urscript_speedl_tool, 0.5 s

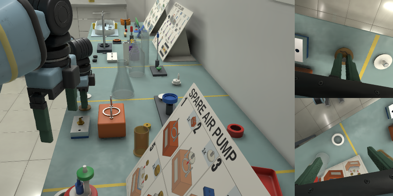R -171 287 468, 0 100 0, 15 0 99, 110. L -225 471 879, 1 100 0, -12 0 99, 11. Base. Camera 494, 1 45 89, 100 -2 0

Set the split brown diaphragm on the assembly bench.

speedl(in_tool([0.000, 0.000, 0.000, 0.00, 0.00, 0.00]), a=5) # right
rq_move(0) # right
speedl(in_tool([-0.002, 0.000, 0.007, 0.00, 0.00, 0.00]), a=5) # left
rq_move(196) # left
set_base([0.000, 0.000, 0.000])
